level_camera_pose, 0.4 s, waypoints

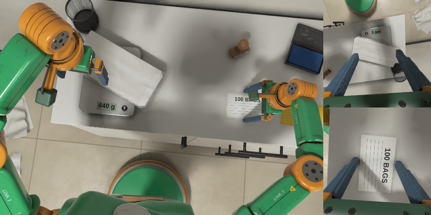R 264 936 161, -30 95 1, 7 1 100, 80. L -162 630 169, -3 100 -3, -99 -2 17, 80. Camera 953, 0 99 16, 100 0 0
R566734290470595501507501600080 L460658292497600497401498517080

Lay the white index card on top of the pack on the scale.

R566735290470596501507501600080 L460657292
